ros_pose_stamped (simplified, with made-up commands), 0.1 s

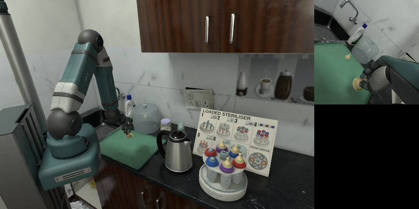R 332 318 183, 8 9 -99, 67 73 12, 4, tips 15 35 124, 24 54 125, 6 55 125. Base. Camera 164 -662 752, 33 86 -38, 92 -38 -7
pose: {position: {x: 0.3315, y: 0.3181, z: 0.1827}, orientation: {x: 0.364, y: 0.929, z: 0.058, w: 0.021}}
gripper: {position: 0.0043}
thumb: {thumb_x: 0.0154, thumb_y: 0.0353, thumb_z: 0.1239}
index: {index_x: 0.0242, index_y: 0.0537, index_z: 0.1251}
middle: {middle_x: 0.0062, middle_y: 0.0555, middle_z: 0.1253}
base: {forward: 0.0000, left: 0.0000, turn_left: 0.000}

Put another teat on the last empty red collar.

pose: {position: {x: 0.3726, y: 0.3030, z: 0.2166}, orientation: {x: 0.404, y: 0.913, z: 0.057, w: 0.024}}
gripper: {position: 0.0000}
thumb: {thumb_x: 0.0153, thumb_y: 0.0380, thumb_z: 0.1233}
index: {index_x: 0.0238, index_y: 0.0537, index_z: 0.1246}
middle: {middle_x: 0.0061, middle_y: 0.0535, middle_z: 0.1245}
